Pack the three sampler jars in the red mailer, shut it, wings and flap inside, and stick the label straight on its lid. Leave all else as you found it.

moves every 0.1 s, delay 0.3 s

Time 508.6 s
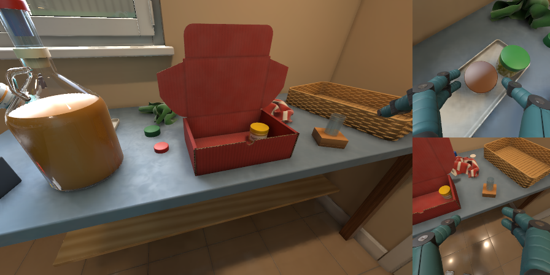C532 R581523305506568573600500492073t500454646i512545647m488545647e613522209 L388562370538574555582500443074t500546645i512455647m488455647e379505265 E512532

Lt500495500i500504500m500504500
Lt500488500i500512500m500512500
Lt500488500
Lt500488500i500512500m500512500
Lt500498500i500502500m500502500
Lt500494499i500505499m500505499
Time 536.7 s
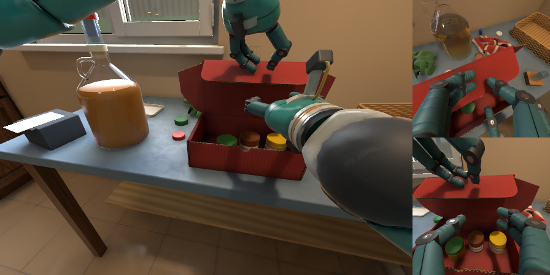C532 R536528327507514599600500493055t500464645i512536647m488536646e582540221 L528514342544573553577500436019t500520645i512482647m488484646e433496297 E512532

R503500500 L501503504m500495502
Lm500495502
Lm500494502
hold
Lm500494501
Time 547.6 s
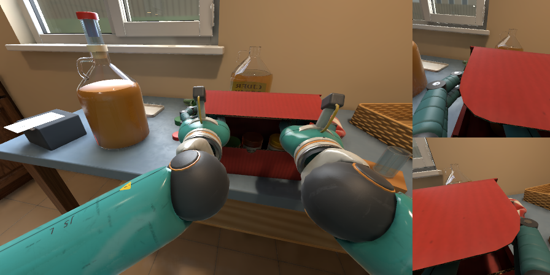C532 R550540331529511595595507470000t500509640i512524646m488522646e574545213 L500540337506509599600496494000t500491640i512478646m488476646e431546245 E512532

R498501501t500504497i500495499m500496499e498501498
R499501501t500499500i500501500m500501500e495502496
R501501501t500498499i500502500m500502500e495503495
R503501500t500497500i500502500m500503500e495503494
R503501498500499500500t500496500i500503500m500504500e495503492
R501500495t500481504i500507500m500507500e493503490
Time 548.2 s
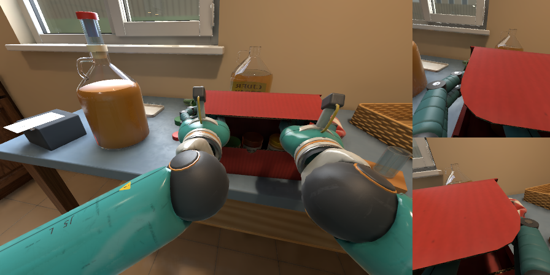C532 R550540331529511595595507470000t500508641i512525646m488523647e573546212 L500540337506509599600496494000t500491640i512478646m488476646e431546245 E512532

R498499486t500478504i500508500m500507499e490505483 L503504500
R495498477i500502500m500502499e492506477
R492499469498498500500t500490501i500497500
R489499464496496499500t500495501i500494501m500496500
R486498462491492497500i500493500m500495500e514498475
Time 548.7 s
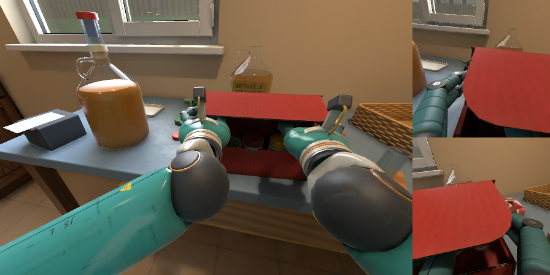C532 R550540328528511595596507471023t500492644i512532646m488532647e569548207 L500540336506510599600496494000t500491640i512478646m488476646e431546245 E512532

R483494463487488496500i500493500m500495500e524495485 Lt500483486i500526490m500508498
R483485471483485495500t500499500i500493500m500494500e529492505
R484477481481484494500i500493500m500494500e528489527
R486468497481482494500i500493500m500493500e525485553
R488464511480481494500m500493500e519478572
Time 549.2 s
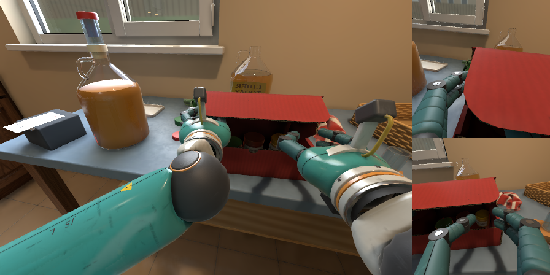C532 R543538309517522596598501482029t500482646i512527647m488529646e574548194 L500540337507510599600496494000t500492640i512479646m488476646e431546245 E512532

R491466526480481493500m500494500e513470582
R494467538481481493500i500499500e509460581
R497476546481481494500
R498484551481481496500 Lt500483485m500509498
R499497553482481496500
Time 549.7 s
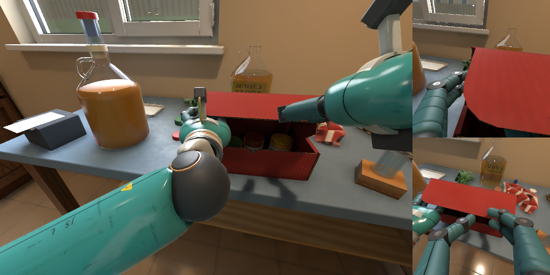C532 R535523309492553585598489517021t500481645i512518647m488520646e586538222 L500540337506510599600496494000t500491640i512479646m488476646e431546245 E512532

R499505553483481496500
R499514548484483497500
R499520541486485497500
R499523529489489497500
R498522516493492497500
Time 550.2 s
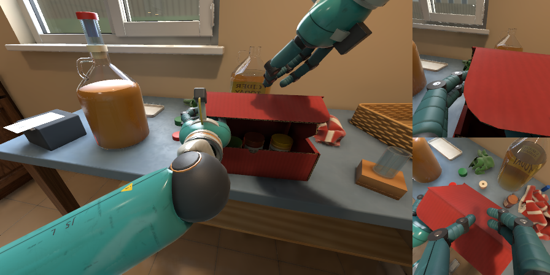C532 R534517335473579555584492553020t500481645i512518647m488518646e585515253 L500540337506510599600496494000t500492640i512479646m488476646e431546245 E512532

R499519504496496498500
R499513496
R500507495500500500500
R500503498
hold
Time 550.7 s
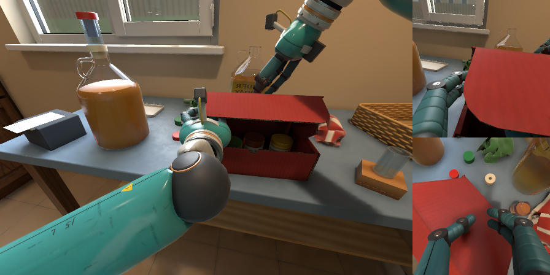C532 R533527347468588534572500569020t500481645i512518647m488518646e578505263 L500540336506510599600496494000t500491640i512479646m488476646e431546245 E512532

hold
hold
hold
L501503500t500487491i500516495m500505499e502502497
L500503500t500498499i500503500m500501500e503503493
L498503501t500501500i500499500m500499500e503503492
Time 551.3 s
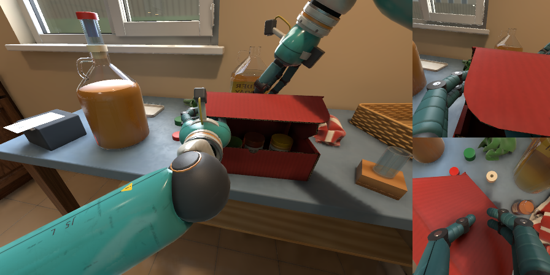C532 R532529346468588534572500569020t500481645i512518647m488518646e578506262 L500540336507510599600496494000t500492640i512479646m488476646e431546245 E512532

L497502501t500503500i500498500m500498500e502502492
R499503498 L496502500t500503500i500497500m500496500
R498505497 L495501498t500509501i500494500m500493500
R498504497 L495500490t500523503i500494500
R499503497501500501500 L496499482t500527503i500497500m500498500
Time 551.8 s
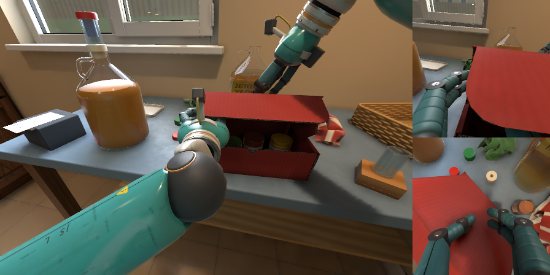C532 R532529346468588534572500569020t500481645i512518647m488518646e578506262 L500541336507511599600496493002t500495641i512477646m488475647e432547242 E512532

R499503497 L498497473i500502500m500502500
R500503497t500497501 L498496467t500509501i500505500m500505500e494504479
R500502498t500496501 L498497464500501500500t500501501i500507500m500507500e490504478
L499497463500503501500t500497501i500503500m500504500e487503477
L502494462499508501500t500496500i500510500m500510500e481500480
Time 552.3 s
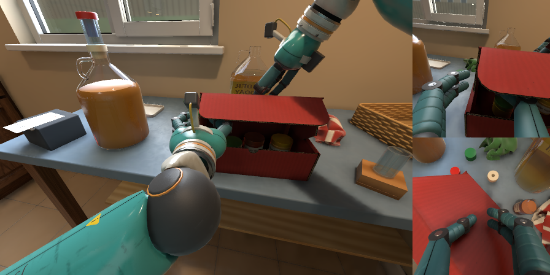C532 R532530345467588535573500569018t500483645i512518647m488518646e579508261 L498540327507511599600497493034t500522645i512473646m488470647e430548236 E512532

Rt500495501 L507490464498514502500t500495500i500505500m500511500e475497488
Rt500496502 L514483472498519502500t500494500i500505500m500505500e475495503
Rt500496502 L521477480497523503500i500504500m500506500e478493520
L528472491496525503500t500495498i500505499m500504499e484490540
L533472501496525503500t500499500i500503500m500503500e490484555
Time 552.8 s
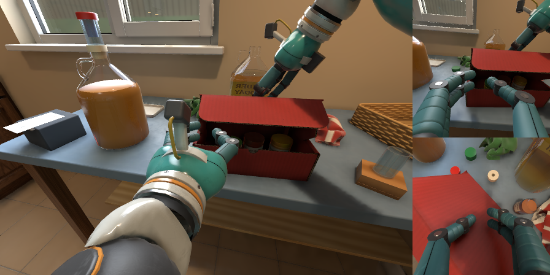C532 R532531344467588535573500569019t500482645i512518647m488518646e579509260 L499537308522514596597498478019t500519646i512482647m488482647e421549225 E512532

Rt500495501 L535475510496524503500e495478563
L535479515497523503500e497473564
L530487515497519502500e498473554
L522493514497513501500
L511496508498507501500
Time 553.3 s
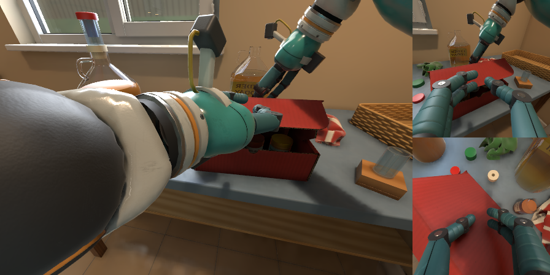C532 R532531344467588535573500569020t500481646i512518647m488518646e579509260 L517523306561522576578501438012t500515645i512486646m488486647e414542247 E512532

L503498503
Rt500497501
hold
L500503501
R499501498t500498501 L501516502
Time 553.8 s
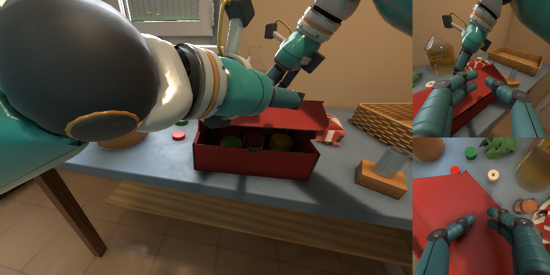C532 R532531344467588535573500569021t500480646i512518647m488518646e579509260 L525520310572526565567500426012t500515646i512486647m488486647e414533264 E512532

R499502496501500501500 L501529504
R499503496 L500527504
R500502498500501500500 L500518503
R500501499 L501514504e498501497
R500501499 L501515505
R500501499 L501514507
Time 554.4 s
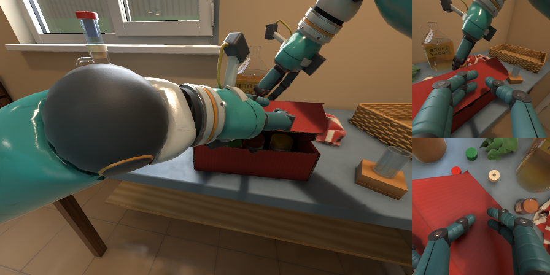C532 R531531343466587536573500569020t500481646i512518647m488518646e580510259 L525529311572526565567500426012t500515646i512486647m488486647e413536260 E512532

R500501499501500501500t500499500 L501513509
R500501499 L501512510
R500501499 L501510509
R500501499500501500500t500501500 L501507508m500497501
L501505506
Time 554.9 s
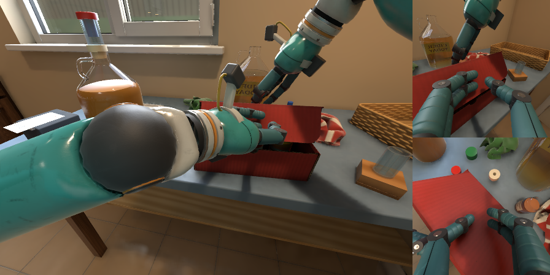C532 R531532343466587536573500568022t500479646i512518647m488518646e580511259 L525536315572526565567500426011t500515646i512486647m488487646e413537258 E512532

Lm500495501
hold
Rt500500499 Lm500495502
Lm500494502
R500501500 L500501501
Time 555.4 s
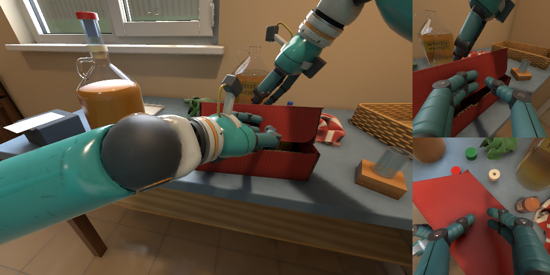C532 R531532342466587537574500567021t500480646i512518647m488518646e580512258 L526539318572526565567500426011t500515646i512486646m488489646e414537258 E512532

R500502497501501501500 L499504501m500494502
R500503494 L499507500500501500500
R500504492502502502500t500500501 L499510498m500493502
R500505493502502502500 L499511498
R499506494502502502500 L499511498i500499500e499502496
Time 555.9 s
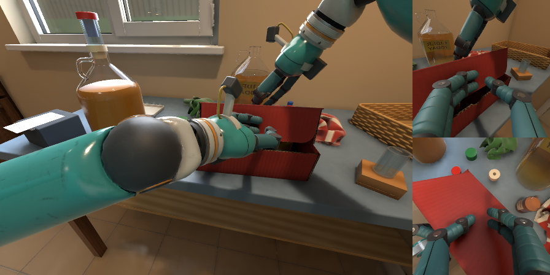C532 R531532341466586538574500567020t500481645i512518647m488518646e580512258 L526540317572526565567500426011t500515646i512487646m488488646e414537258 E512532

R499506494t500498501 L499509499
R499507494501501501500t500497501 L500506500
R499507494502502502500
R499509493502502502500t500495501 L500500501i500498501
R500510492502502501500t500494502 L500498500i500497501
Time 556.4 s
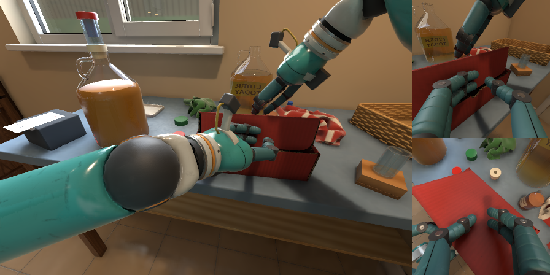C532 R531535338465584542576500564018t500483645i512518647m488518646e582517253 L525545316572526564566500425012t500515646i512487646m488485647e413538255 E512532

R500511492502502502500t500493502 L499495493m500497502
R499512492502502502500t500492502 L497491484i500495502m500498501
R499513492503503502500t500492502 L492488474i500497501m500499501
R498513492504504503500 L486486469i500501500m500503499e484501485
R499514492503503503500t500501500m500498500 L482486472m500504499
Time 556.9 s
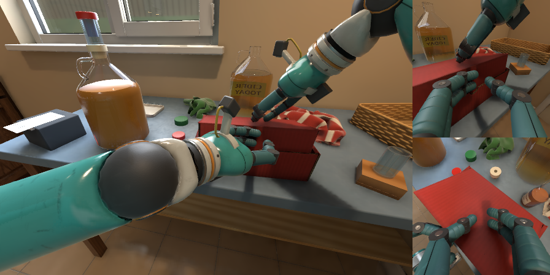C532 R531538335463580547579500561019t500482645i512518647m488519646e583523247 L525545313572526564567500425014t500515646i512486647m488483648e413539253 E512532

R499512494503503503500t500504499 L481487478
R499510496m500497500 L483490486m500502499
R499508497501502501500 L487493493
R499504499501501501500m500497500
L498500500
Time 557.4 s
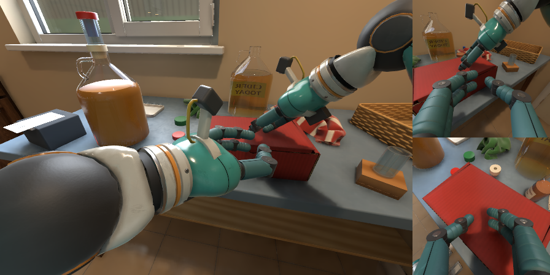C532 R530544332463575555583500556023t500479646i512518647m488519647e583530239 L517538300572526564566500425012t500515646i512486647m488485647e405539246 E512532

hold
hold
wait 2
R500497500m500498499e503497503 L489501502503498502500t500508500i500492500m500492500
R500492500e504495505 L475503505507497503500t500512500i500489500m500488500e481494488
R500486502499501501500 L462505507511495505500e472491478
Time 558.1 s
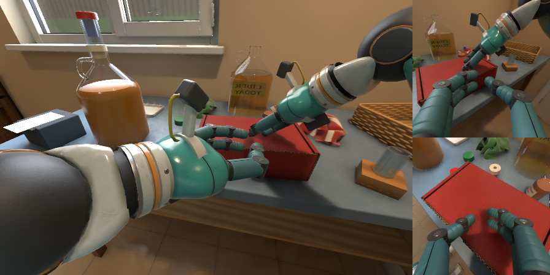C532 R530545331463574556583500555021t500480645i512518647m488518647e583532237 L514537299572526564566500425012t500515646i512486647m488486647e401538244 E512532

R502483503498502502500m500501500 L453507509513494506500e469490468
R505483505496503503500 L447509510514493506500e470490460
R507486506494505505500 L446510511515493507500e475491455
R509488509493508507500 L446508511514493508500e482491454
R511491512491510508500 L446507511513494508500e486491456
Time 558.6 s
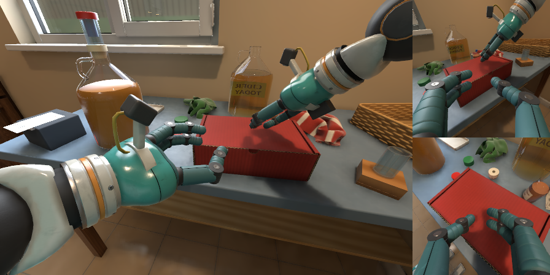C532 R531539332462575555584503554020t500480645i512518647m488517646e584529239 L496539303565519573571517432034t500527646i512476647m488475647e391535236 E512532

R512493513489510509500 L445507510511496510500e482485467
R512495513489510509500 L445506510508498513500e477477479
R513493513489511509500 L445502511505501515500
R514493513489511509500 L445501511503502516500
R514496512489511510500 L445502511502502517500
